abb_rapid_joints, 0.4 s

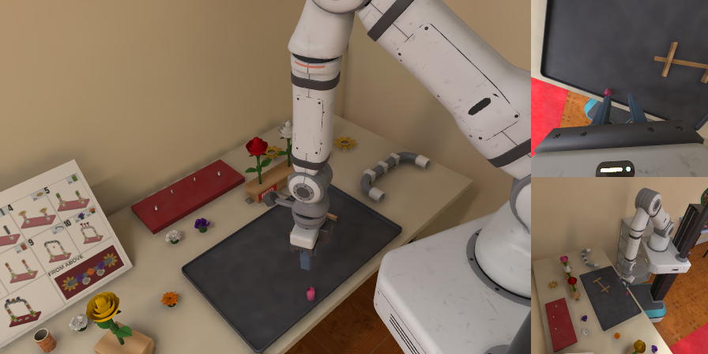R joints -40 46 132 -5 1 -3, 341 235 824, 1 0 -100, 74 -68 0, 31. Torso joints 596. Base. Camera -202 500 1553, 73 -24 -63, -36 -93 -6
MoveAbsJ [-39.9,46.2,131.9,-4.6,1.3,-2.8], vmax, fine, tool0;
g_MoveTo 30.6;
Set_torso [596.2];
Set_base [0.0,0.0,0.0];

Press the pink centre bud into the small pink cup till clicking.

MoveAbsJ [-45.1,52.3,132.8,0.2,-5.6,-5.2], vmax, fine, tool0;
Set_base [-0.1,0.0,0.0];
